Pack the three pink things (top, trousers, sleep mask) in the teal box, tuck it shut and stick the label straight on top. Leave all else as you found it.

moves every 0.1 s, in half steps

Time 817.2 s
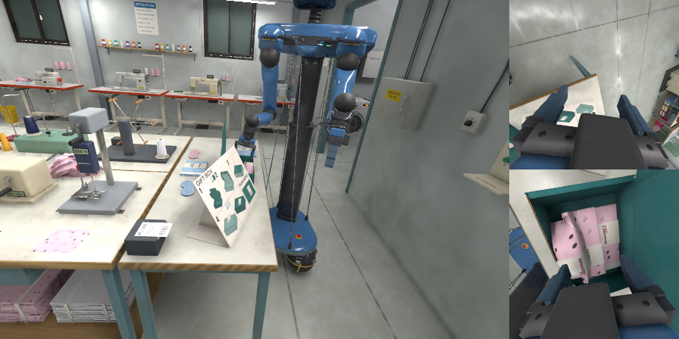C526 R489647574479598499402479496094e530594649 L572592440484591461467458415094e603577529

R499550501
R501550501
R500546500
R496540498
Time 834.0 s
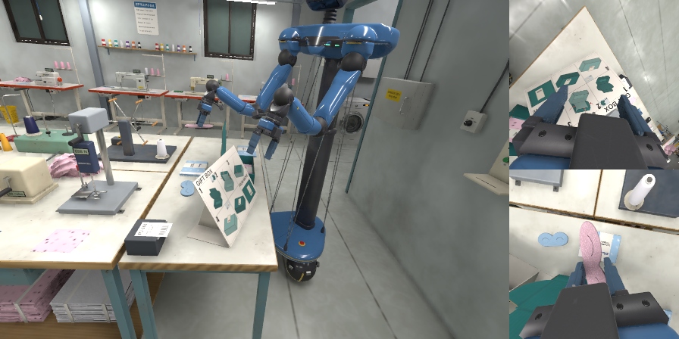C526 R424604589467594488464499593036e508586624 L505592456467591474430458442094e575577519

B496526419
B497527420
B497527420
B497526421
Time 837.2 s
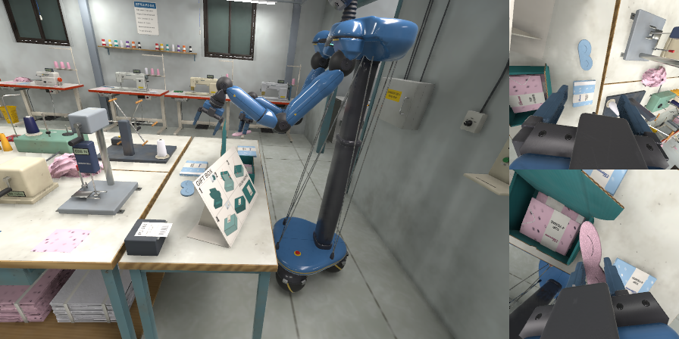C526 R485623624478596483433498574036e573594637 L442592527458591502409458502094e537577529

R492546386497442497500
R492548386496442498500
R497548385497442500500
R504548387496442501500
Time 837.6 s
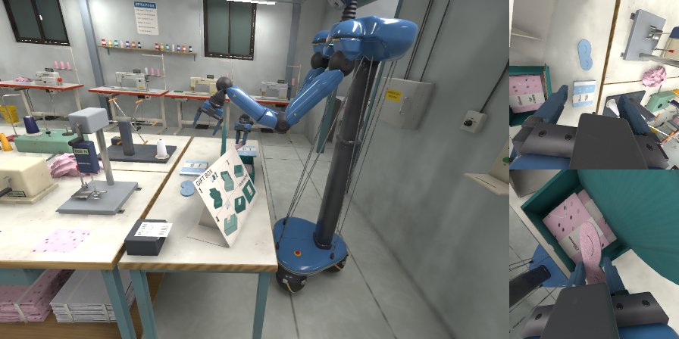C526 R484636595491596473406500533036e567592631 L442592527458591502409458502094e537577529

R506546390496444501500
R509542399496448501500
R508536413496456501500
R503520449497474500500
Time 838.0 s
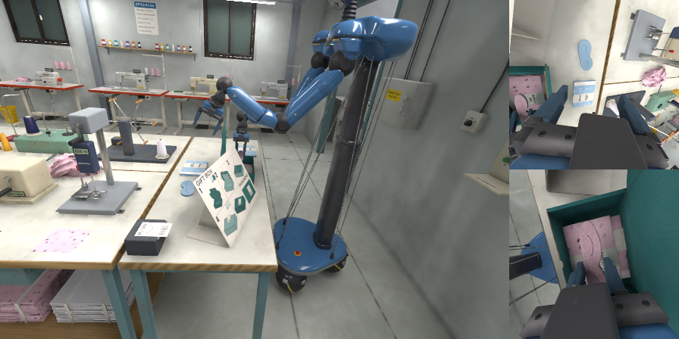C526 R486644576500595470400500499036e560589624 L442592527458591502409458502094e537577529

R499504484
hold
hold
hold
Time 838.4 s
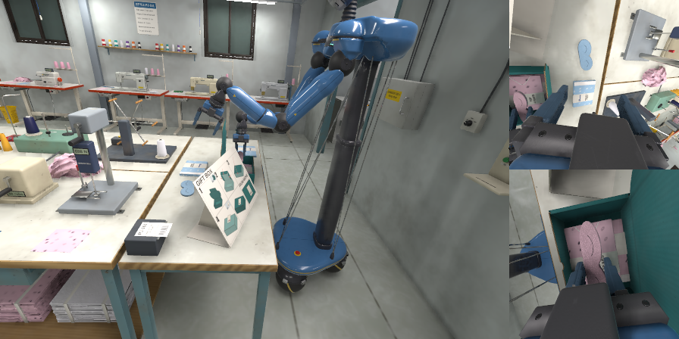C526 R486644574502595469400500496036e559588623 L442592527458591502409458502094e537577529

R499544501
R499586501501500501500
R499588501
R499568501
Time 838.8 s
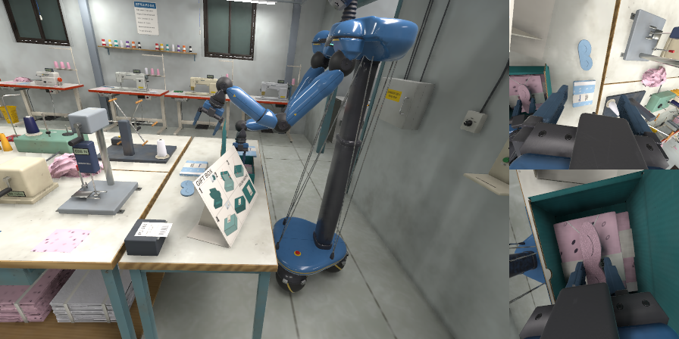C526 R486660574501595469400500496036e558587622 L442592527458591502409458502094e537577529

R499546501
R501530501499500501540
R503514500499500501540
R500502500500500500540
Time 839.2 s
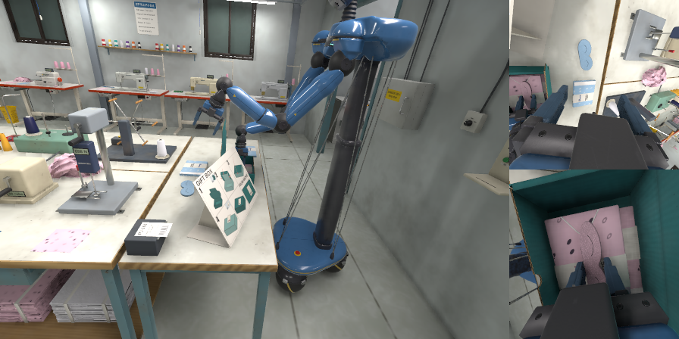C526 R486666574501595469400499496036e556586622 L442592527458591502409458502094e537577529

R500500500500500500540
R500500500500500500540
R500500500500500500538
hold
